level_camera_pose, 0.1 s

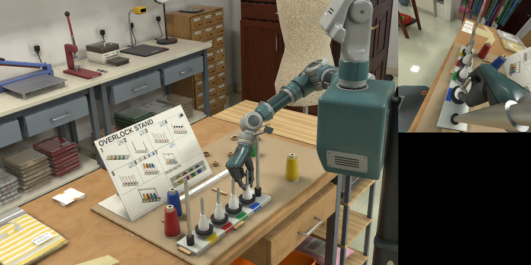R 115 843 1447, 22 94 -27, -78 0 -63, 5, tips 15 31 124, 16 59 125, 7 45 63, -10 43 56, -22 41 51. Base. Camera 941, -2 40 92, 100 6 0
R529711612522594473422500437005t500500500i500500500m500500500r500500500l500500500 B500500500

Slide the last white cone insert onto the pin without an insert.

R529711612522594473422500437006t500499500i500501500l501499501
